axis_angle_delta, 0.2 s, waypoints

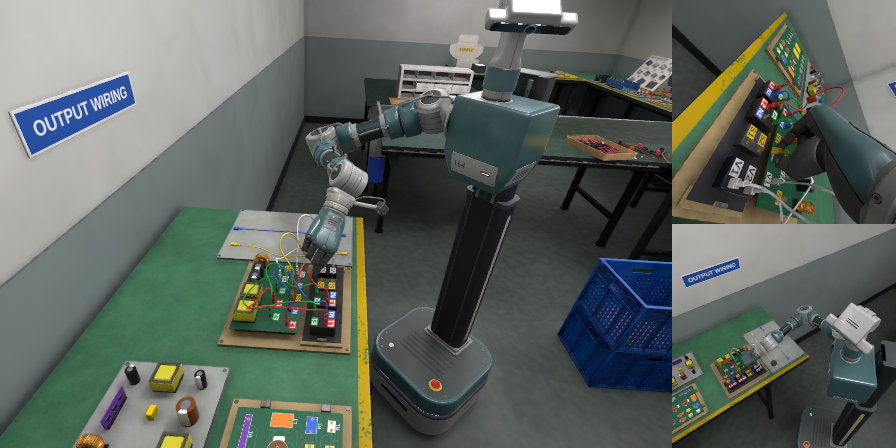R 546 -66 880, 29 -19 -94, 71 70 8, 0, tips 15 35 124, 16 55 126, 7 45 63, -10 43 56, -22 42 51. Base. Camera 942 457 1425, -55 -64 -54, -78 62 5

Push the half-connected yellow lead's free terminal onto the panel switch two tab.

position: -0.3 0.3 -0.9; gripper: 0.0; thumb: 0.2 1.3 -0.4; index: 0.2 -1.4 -0.5; middle: 0.0 0.0 0.0; ring: 0.0 0.0 0.0; little: 0.1 -0.1 0.0
base: 0.0 0.0 0.0
